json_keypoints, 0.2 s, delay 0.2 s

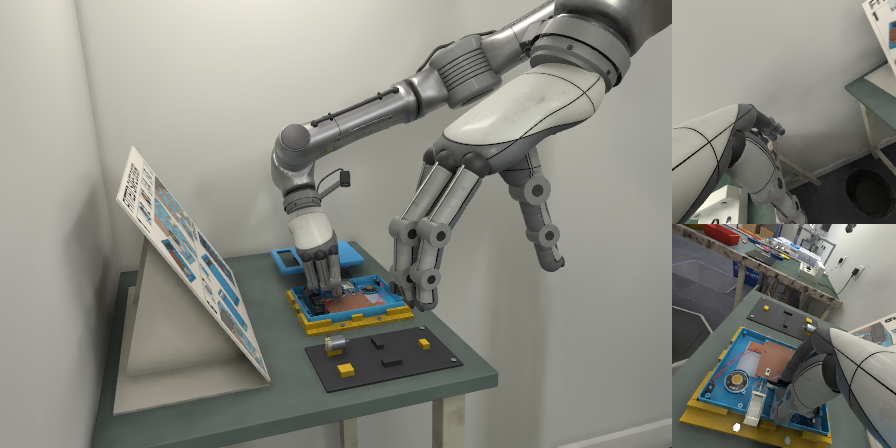R 585 -458 21, -18 5 -98, 28 96 0, 3, tips 17 37 123, 19 66 124, 7 47 79, -11 44 71. L 673 49 252, 0 0 -100, -100 0 0, 104, tips 9 10 133, 25 -112 135, 6 -113 135, -11 -113 131. Base. Camera 924 383 410, -36 -89 -29, -92 39 -4
{"right": {"points": [607.3, -464.1, 138.5, 582.2, -468.7, 20.6, 588.5, -446.6, 20.7], "thumb": [17.4, 37.0, 122.6], "index": [18.5, 65.9, 123.5], "middle": [7.1, 46.5, 79.5], "ring": [-10.6, 43.8, 71.2]}, "left": {"points": [673.0, 48.4, 372.2, 610.9, 48.6, 252.3, 734.6, 48.7, 252.1], "thumb": [8.8, 9.9, 133.1], "index": [24.9, -112.5, 134.8], "middle": [6.5, -112.5, 135.3], "ring": [-11.4, -113.2, 131.3]}, "base": [0.0, 0.0, 0.000]}

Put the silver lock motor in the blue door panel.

{"right": {"points": [612.0, -456.1, 159.1, 586.7, -459.9, 41.3, 593.1, -437.9, 41.5], "thumb": [17.2, 36.9, 122.6], "index": [18.3, 65.3, 123.9], "middle": [7.1, 46.6, 79.7], "ring": [-10.6, 43.9, 70.5]}, "left": {"points": [672.9, 48.3, 372.2, 610.9, 48.5, 252.3, 734.6, 48.5, 252.1]}, "base": [0.1, -0.1, 0.000]}
